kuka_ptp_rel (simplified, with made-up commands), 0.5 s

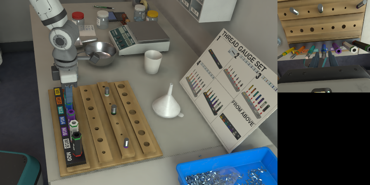R joints 4 27 125 0 28 -26, 483 -31 144, 0 0 -100, 37 -93 0, 30. Torso joints 518. Base. Camera 694 -756 782, 2 77 -63, 99 6 10

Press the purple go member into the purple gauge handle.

PTP_REL {A1 1.28, A2 -0.52, A3 -6.04, A4 0.00, A5 6.64, A6 -1.27}
